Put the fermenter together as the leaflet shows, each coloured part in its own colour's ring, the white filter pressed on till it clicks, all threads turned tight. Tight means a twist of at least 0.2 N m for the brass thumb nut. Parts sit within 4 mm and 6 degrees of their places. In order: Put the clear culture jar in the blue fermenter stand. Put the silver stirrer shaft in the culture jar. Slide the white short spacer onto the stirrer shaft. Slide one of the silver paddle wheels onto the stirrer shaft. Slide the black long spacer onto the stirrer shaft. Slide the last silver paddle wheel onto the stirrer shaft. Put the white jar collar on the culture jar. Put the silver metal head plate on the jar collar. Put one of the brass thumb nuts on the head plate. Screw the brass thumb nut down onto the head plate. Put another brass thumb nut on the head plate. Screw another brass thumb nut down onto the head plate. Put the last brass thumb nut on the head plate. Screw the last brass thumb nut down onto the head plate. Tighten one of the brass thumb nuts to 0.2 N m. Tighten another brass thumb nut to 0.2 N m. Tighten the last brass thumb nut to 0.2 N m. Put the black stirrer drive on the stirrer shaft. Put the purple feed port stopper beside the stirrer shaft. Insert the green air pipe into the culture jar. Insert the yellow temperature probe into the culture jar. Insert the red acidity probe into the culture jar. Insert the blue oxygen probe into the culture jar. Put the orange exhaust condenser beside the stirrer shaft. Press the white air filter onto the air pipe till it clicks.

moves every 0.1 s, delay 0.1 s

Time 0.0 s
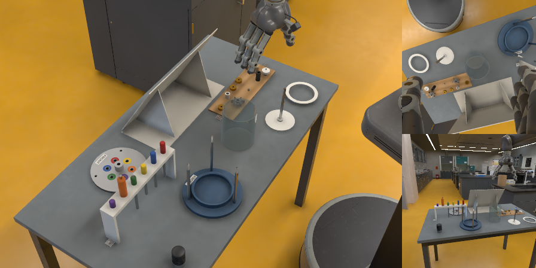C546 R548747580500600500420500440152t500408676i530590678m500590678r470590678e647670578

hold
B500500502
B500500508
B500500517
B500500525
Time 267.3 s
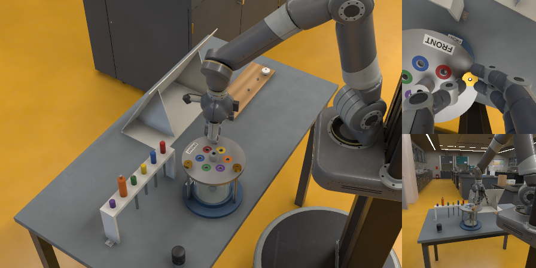C546 R510801544500600500523500597011t500483675i530510677m500518678r470594677e585670532

R500499500500506500500
R499499499500517500500
R499499498500524500500
R499499498500525500500
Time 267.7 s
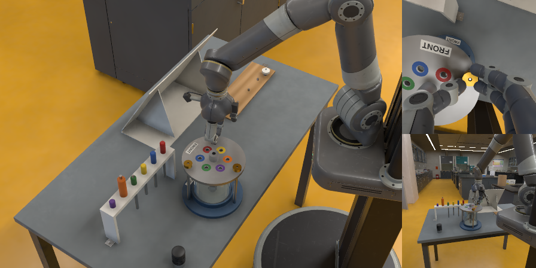C546 R509801544500600500538500593011t500483675i530510677m500518678r470595676e585670531

R499499499500525500500
R499499499500526501500
R498499499500526501500
R498499499500526500500
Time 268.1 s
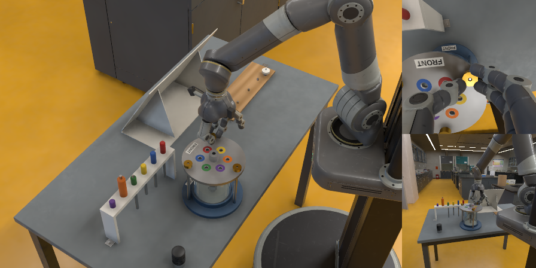C546 R509801543500600500570500572011t500483675i530510677m500518678r470595676e585670530

R499499499500520500500
R500499500500510500500
hold
hold
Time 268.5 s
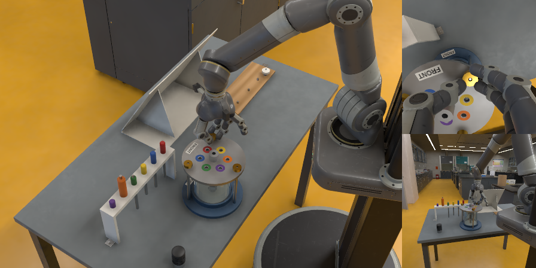C546 R508801543500600499584500555012t500483675i530509677m500519678r470595676e584670529

Rt500513494i500492496m500487495
Rt500499500i500499500m500499500
Rt500499500i500501500m500501500
Rt500498500i500503500m500502500
Rt500498500i500504500m500503500
Rt500493500i500514500m500507500r500509496
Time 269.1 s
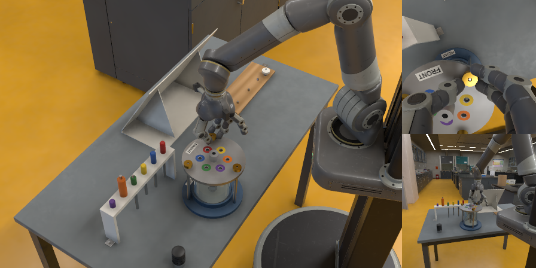C546 R508801543500600500584500555018t500480675i530511677m500521679r470595676e584670529

Rt500486500i500522500m500512499r500517491
Rt500485500i500520500m500507499r500521487
Rt500493500i500509501m500503500r500518487
Ri500501501
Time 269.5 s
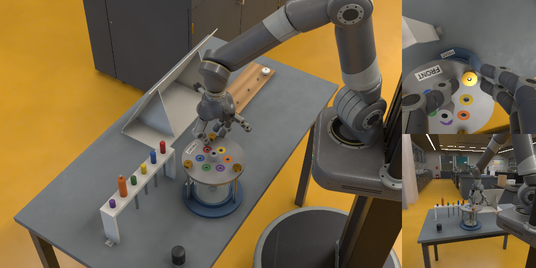C546 R508801543500600500584500554038t500469676i530530677m500531678r470610668e584670529

Rt500501500r500508493
hold
Ri500499500r500503497
hold
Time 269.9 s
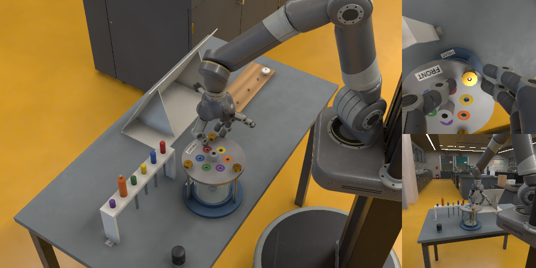C546 R508801543500600500584500554041t500466676i530531678m500531678r470623658e584670529

hold
R500488496500495500500i500499500m500499500
R501476492500487500500t500506499i500494499m500494499r500498502
R503475484500473500500t500503500i500497500m500497500r500501500
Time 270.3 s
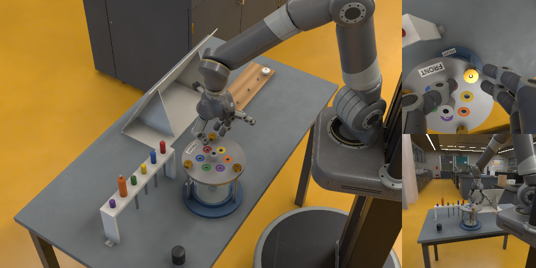C546 R508798542500600500581500559040t500467676i530530678m500530678r470624657e586670530

R505483477500461500500t500506499i500495499m500495499r500499501
R506491475501456500500t500513496i500490497m500489497r500493506
R509496476500455500500t500502500i500498500m500498500r500499500
R511499478500455499500t500497501i500503501m500504501r500503498
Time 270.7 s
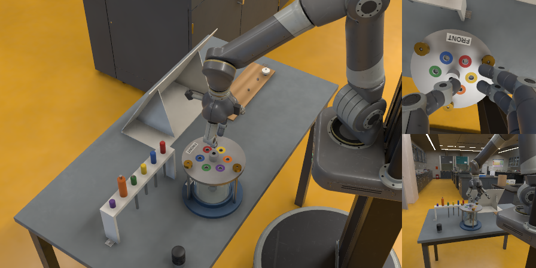C546 R511791532499600500534500594021t500476674i530522676m500521676r470621660e593668532

R513501480500455499500m500506502
R515502481500455500500
R517501482499455500500t500498501
R520501484500455499500
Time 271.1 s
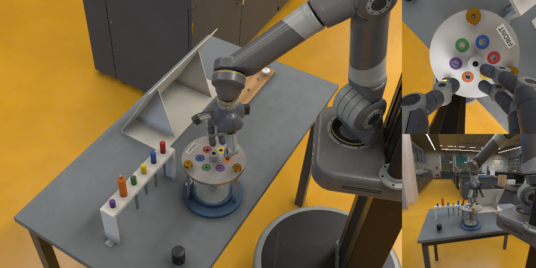C546 R517791523499600500465499594031t500472675i530526678m500526678r470625657e598667533

R520502485500456499500
R519506488500461500500
R517510491500469500500
R510507495499482499500
